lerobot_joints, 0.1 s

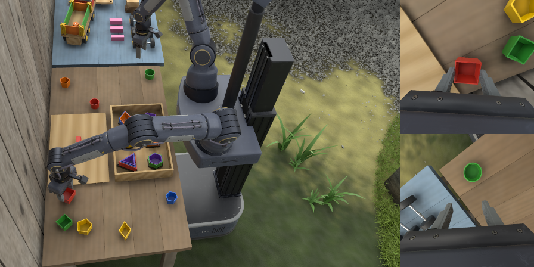R joints 18 19 -28 118 -11 32 -6, 300 -438 131, 0 0 -100, 48 88 0, 59. L joints 6 71 -4 46 -19 61 -30, 657 263 49, 0 0 -100, 52 85 1, 50. Torso joints 519. Base. Camera 482 1043 1439, -23 -58 -79, -97 19 14
{"right_j1.pos": 17.7, "right_j2.pos": 18.6, "right_j3.pos": -28.3, "right_j4.pos": 117.9, "right_j5.pos": -10.9, "right_j6.pos": 32.0, "right_j7.pos": -6.4, "right_grip.pos": 54, "left_j1.pos": 5.8, "left_j2.pos": 71.0, "left_j3.pos": -3.9, "left_j4.pos": 46.0, "left_j5.pos": -18.7, "left_j6.pos": 61.4, "left_j7.pos": -29.8, "left_grip.pos": 46, "t1.pos": 518.6, "forward.pos": 0.0, "left.pos": 0.0, "turn_left.pos": 0.0}

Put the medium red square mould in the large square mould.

{"right_j1.pos": 17.8, "right_j2.pos": 18.5, "right_j3.pos": -28.3, "right_j4.pos": 117.9, "right_j5.pos": -10.9, "right_j6.pos": 32.0, "right_j7.pos": -6.4, "right_grip.pos": 54, "left_j1.pos": 2.9, "left_j2.pos": 64.0, "left_j3.pos": -4.8, "left_j4.pos": 56.5, "left_j5.pos": -18.6, "left_j6.pos": 58.8, "left_j7.pos": -25.0, "left_grip.pos": 43, "t1.pos": 518.7, "forward.pos": 0.0, "left.pos": -0.2, "turn_left.pos": 0.0}
